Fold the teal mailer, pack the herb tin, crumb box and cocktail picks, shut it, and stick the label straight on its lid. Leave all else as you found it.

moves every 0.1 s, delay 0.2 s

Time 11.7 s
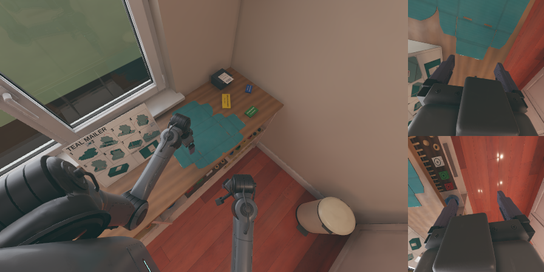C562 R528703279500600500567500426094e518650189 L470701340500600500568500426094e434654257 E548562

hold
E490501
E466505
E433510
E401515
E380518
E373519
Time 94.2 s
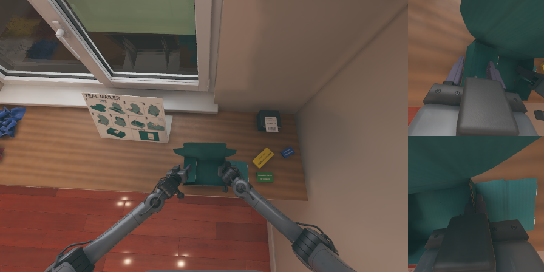C569 R524743294498592539600501504007e579648213 L469728290516578560598480500054e404646199 E500569

L501523501505499513500
L499531502504500511500
R503500500500500500500 L503500500500500500500
hold
R502500500 L502503500
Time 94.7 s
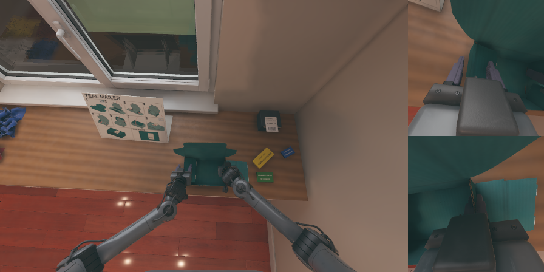C569 R525743294498592539600501503007e579648213 L469727290508574566600490499054e407647199 E500569

hold
hold
R500501497 L499505500498500493500
R500502495500500499500 L498507501496500484500
R499504496 L496507500497500479500
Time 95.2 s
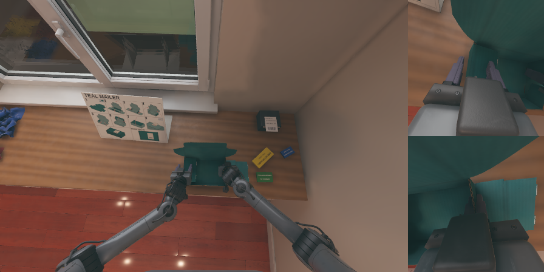C569 R525743294498592539600501503007e579648213 L470727290511575566599486500054e406646199 E500569

R499506497 L496506500497500477500
L496503499497501478500
L497499498497501482500
L499497498498501488500
L500496499499500493500e494496503
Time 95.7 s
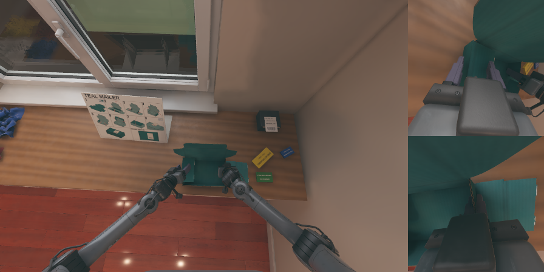C569 R525743293499591541600500502007e579648213 L468728290541567562585447500055e398643196 E500569

L500496500500500497500
hold
hold
L503500501500501500500
L505501502500502501495
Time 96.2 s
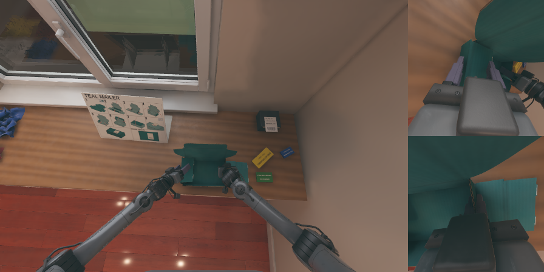C569 R525743293499591541600500502007e579648213 L469728290544565561583444500055e397642197 E500569

L504503501500501506500
L503505500501500513491
L503506500502500519500
L502505501503499523489
L500506500503499523500
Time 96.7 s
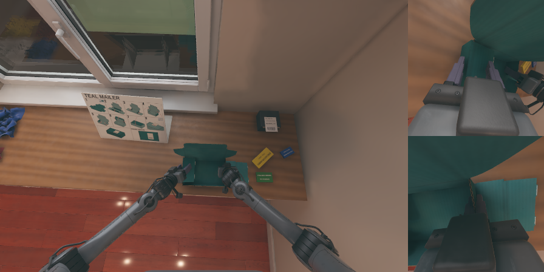C569 R525743293499591541600500502007e579648213 L471729291533572562591460499047e401644198 E500569

L501509499504499521492
L499512499504499519500
L499514500502500516487
L497519499500500512500
L495524499499500509476
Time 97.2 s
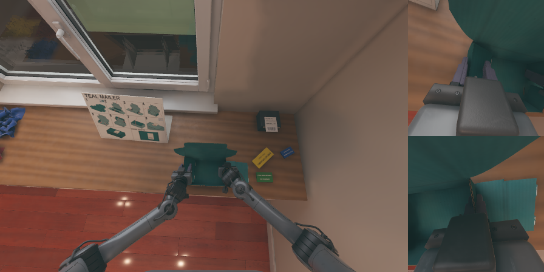C569 R525743293499592540600500502007e579648213 L471730291506574567600493499036e411648200 E500569

L493529500
R501500499500500500500 L501500499500500500500
L501500499500500500510
hold
L501504501499500502507
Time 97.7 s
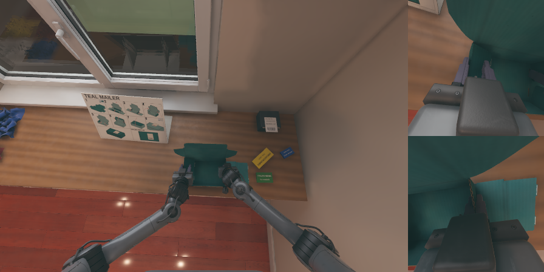C569 R526743293499591541600500501007e579648213 L471728291505572569600494499027e411648200 E500569

hold
hold
hold
hold
R499503500 L499501500500500500515
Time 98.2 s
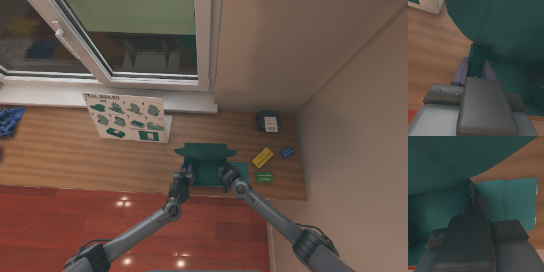C569 R525743293499592540600500502007e579648213 L471729291504573569600496499035e412648200 E500569

R499505500 L498501499
L497502498499500502500
R500505500 L498504497497500504500
L498506499498500503500
L496509500499500502500
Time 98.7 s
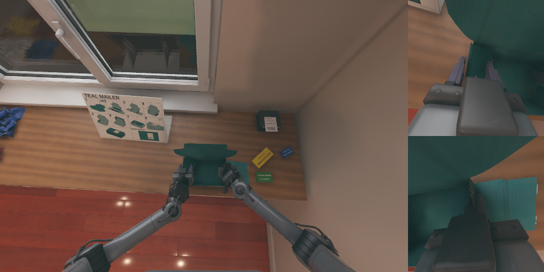C569 R525743293499591541600500501007e579648213 L471730290502574567600498499050e413648201 E500569

L494512500500500502500
L494513500
L493515499
L491518499
L491519499
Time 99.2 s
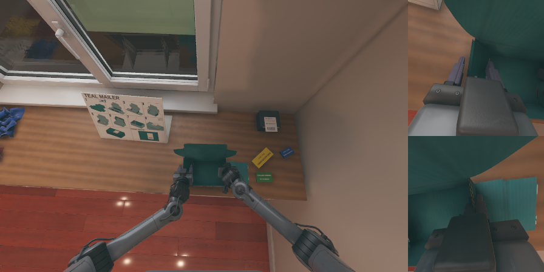C569 R525743293499591541600501502007e578648213 L470734291502574568600499499051e414649201 E500569

L491518498
L491515498
L490512497
hold
hold
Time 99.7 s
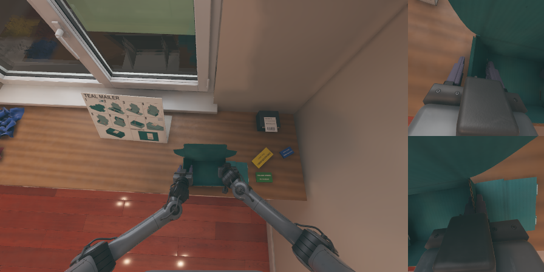C569 R525743293499591541600501502007e578648213 L470737291503573568600497499052e415649201 E500569

hold
hold
L493509497498500504483
L496509497498500504471
L495508497
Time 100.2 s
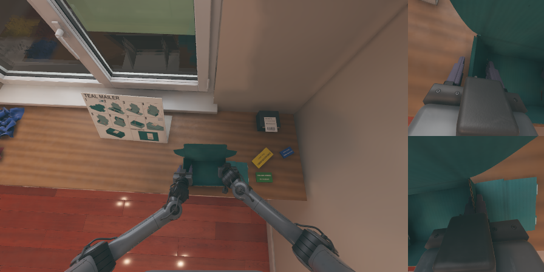C569 R525743293499591541600501502007e578648213 L470738291503573568600497499051e415649201 E500569

L492506498498499504461
L491501500499499503500
L490499500500499503460
L490499500500499504490
R504505499 L490500500500500506490
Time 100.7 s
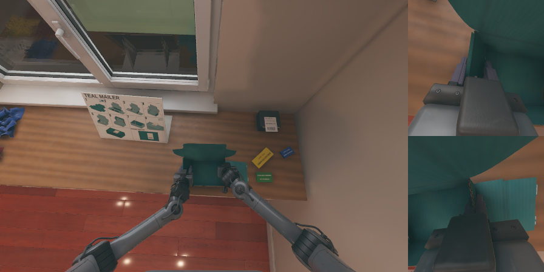C569 R524743293498591541600501503007e578648213 L470739290502574567600499499041e416649202 E500569

L491500500500500507490
L491500500500499508500e504499506
hold
hold
hold
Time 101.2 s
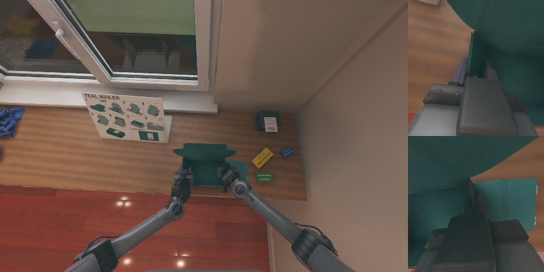C569 R524744293497591541600502503007e578648213 L469738290498574567600504498041e417649203 E500569

L492502500
hold
hold
L493501500
hold
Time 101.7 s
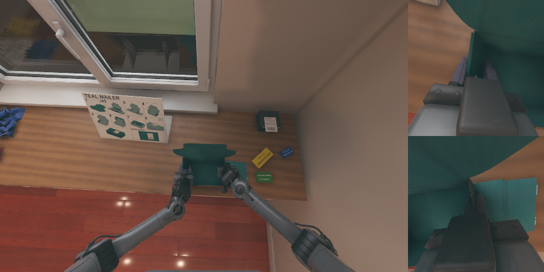C569 R524744293497591541600502503007e578648213 L469739290497575567600506498040e417650203 E500569

L494501500501499502510
L497500500501499498509
L501500500500499495500
L504500500
L506500500501500499500
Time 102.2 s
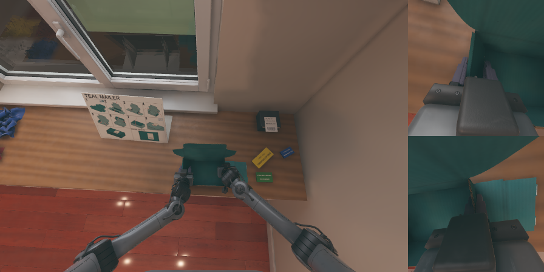C569 R524744293497591541600501503007e578648213 L469739290500575566600501499038e417649203 E500569

L505503499
L502506499501500500497
L502508499
L502508499
L502508499
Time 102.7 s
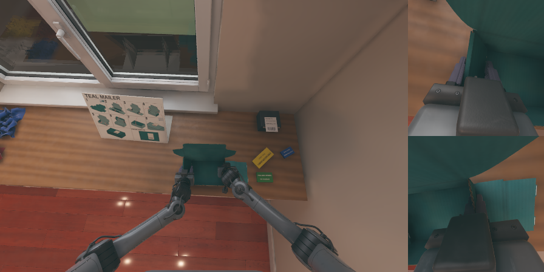C569 R524744293498591541600500503007e578648213 L470741291500574567600501499047e419650203 E500569

L502509499500500500500
hold
hold
hold
hold
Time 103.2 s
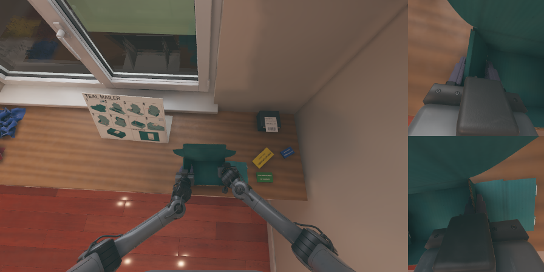C569 R524744293498591541600500503007e578648213 L470741290499576565600501499047e419650203 E500569

hold
hold
hold
hold
hold
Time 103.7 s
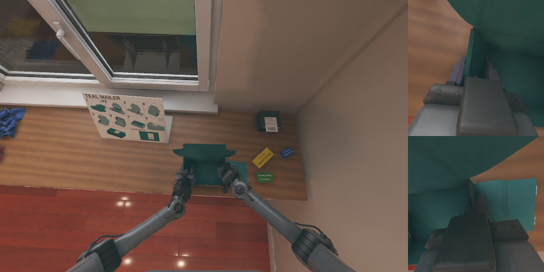C569 R524744293498591541600500503007e578648213 L470742290499576565600501499047e419650203 E500569

hold
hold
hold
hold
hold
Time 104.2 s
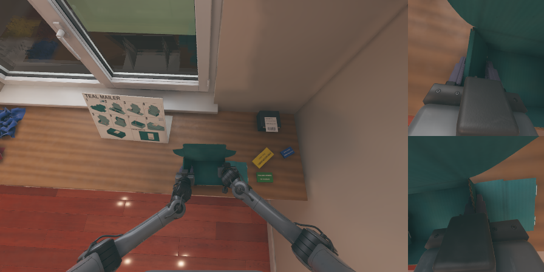C569 R524744293498591541600500503007e578648213 L470742290499576565600501499047e419650203 E500569

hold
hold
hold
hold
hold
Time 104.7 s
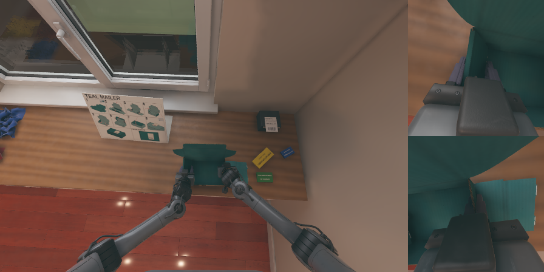C569 R524744293498591541600500503007e578648213 L470742290499576565600501499047e419650203 E500569

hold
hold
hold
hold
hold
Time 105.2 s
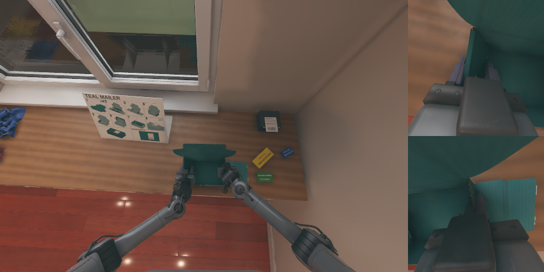C569 R524744293498591541600500503007e578648213 L470742290499576565600501499047e419650203 E500569

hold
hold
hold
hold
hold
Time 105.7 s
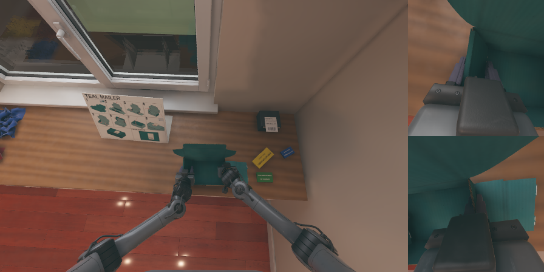C569 R524744293498591541600500503007e578648213 L470742290499576565600501499047e419650203 E500569

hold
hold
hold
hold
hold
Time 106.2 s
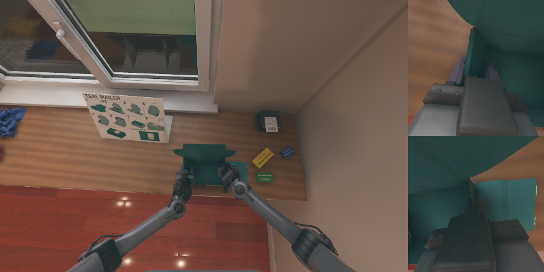C569 R524744293498591541600500503007e578648213 L470742290499576565600501500047e419650203 E500569

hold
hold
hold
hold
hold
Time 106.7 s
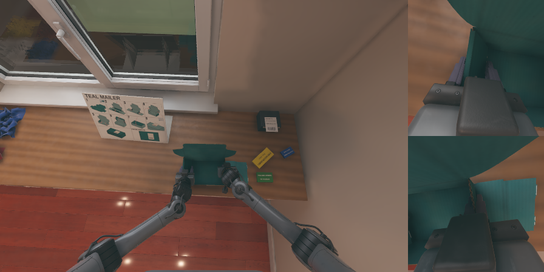C569 R524744293498591541600500503007e578648213 L470742290499576565600501500047e420650203 E500569

R502505499 L498505501502501499490
R500505500 L495504502502501499490
R499505500 L493503503502501500490
L492503503
L492502503503501499460
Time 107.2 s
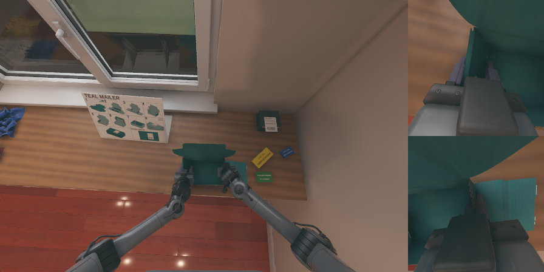C569 R524744293499591541600500502007e577648213 L469742290499576564600501499040e418650203 E500569

L493501502503500500490
L491501502503500502490
L490501501502501504462
L494501501502501504500
L496500501502500503500
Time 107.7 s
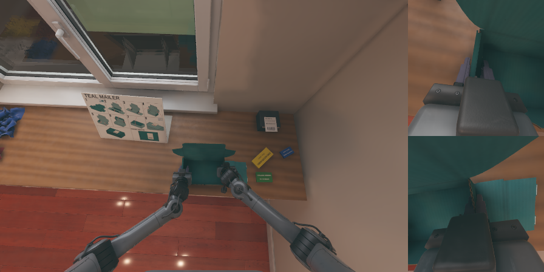C569 R523744293499591541600500502007e577648213 L466741291498575566600504499029e417649203 E500569

L496500501501500502500
hold
hold
hold
L499504501502500502497
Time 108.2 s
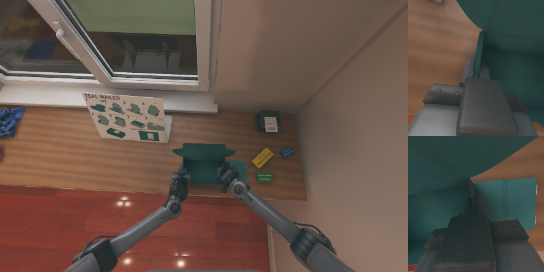C569 R523744294499591541600500502007e577648213 L465741291497575566600505499014e416649203 E500569

L499507501
L499510500
L499513500
L499514500501499502507
L499514500
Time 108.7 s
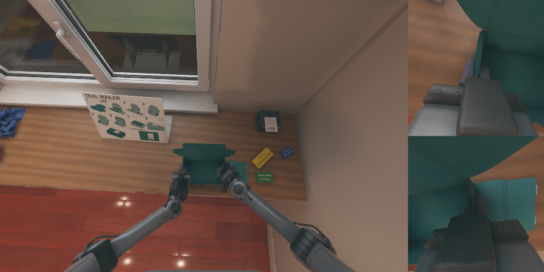C569 R523744294499591541600500502007e577648213 L466742291498575566600505498015e417649203 E500569

L499514501
L499513501
hold
hold
hold
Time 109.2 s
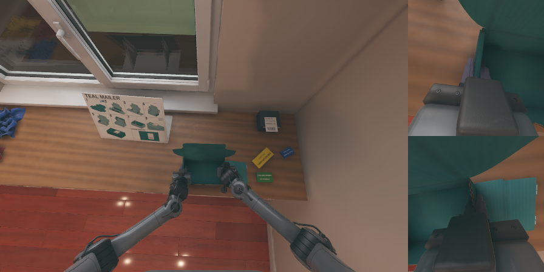C569 R523744294499591541600500502007e577648213 L465742291497576564600505498015e417649203 E500569

L499511501504500501525
L499507502
L500501502504499500500
L501496502505499498500e497499501
L501492502505500497500e494498500
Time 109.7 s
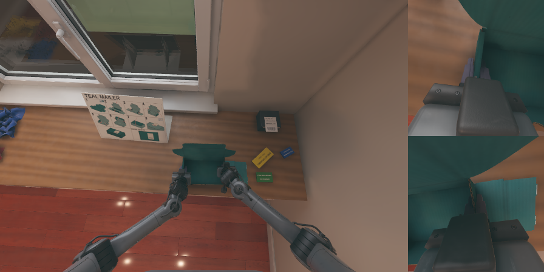C569 R523744294499591541600500502007e577648213 L465742291498577564600504499023e416649203 E500569

L500493501503500498500
hold
hold
hold
hold
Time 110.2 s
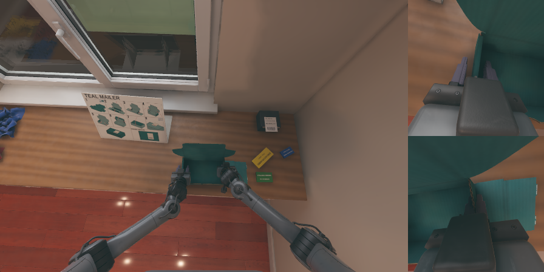C569 R523744294499591541600500502007e577648213 L466740291500575567600501499040e414649203 E500569

hold
hold
hold
R500502498498500500500
R499500497498499500528
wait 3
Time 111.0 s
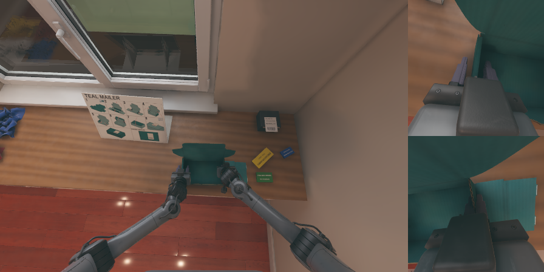C569 R523743293498592540600500503007e577648213 L466740291500574567600501499040e414649203 E500569

hold
hold
R500500500
hold
R500499499 L500501500500500500540
R500494497 L501501499497500500500
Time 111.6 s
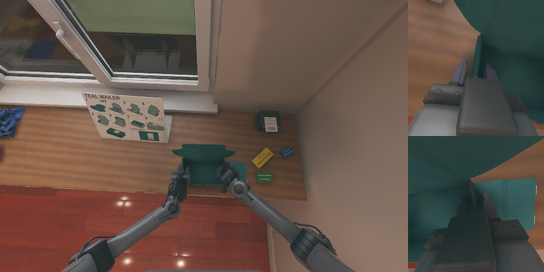C569 R523744293498592539600500503035e577648213 L466740291500574567600501499040e414649203 E500569

R501487495499500500486 L503501497494500500500
R504476492 L506502496489500500500
R508469488497500500466 L508503494484500500500
R516473487493501500500 L509502493481500501500
R525481490489501500500 L509502492480500501500
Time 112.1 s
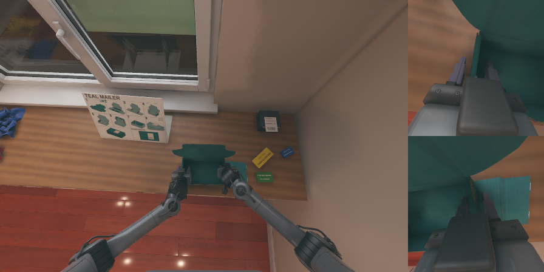C569 R524735290498592538600501503025e583647208 L467741290500582557600501499061e415649204 E500569

R535492494484501499500 L508503493482500500500
R543501495481502499500 L507504495485500500500
R545510495482502500500 L504505497490500501500
R544516495485501500500 L503506498494500500500
R538522496490501500500 L502508498
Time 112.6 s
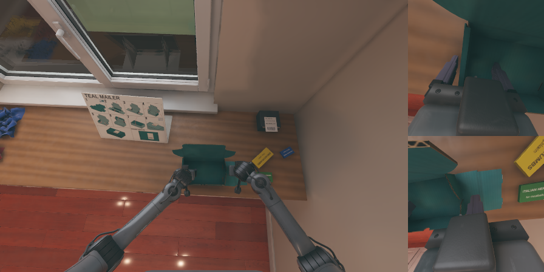C569 R542729286500599513600500501000e575650201 L472742286500596528600501499080e423650206 E500569

R532526498495501500500 L500508499499500500500
R523527499 L500506499
R516524500 L500507499
R508517500500500500500
R504510500
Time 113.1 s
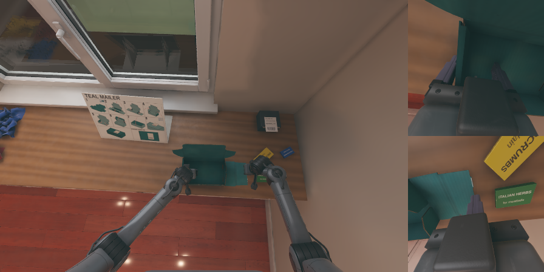C569 R559742285500600500600500500000e576649207 L472745286501597524600500498079e425650207 E500569

hold
R501501499
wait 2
R497501498
R494501498
R491500498
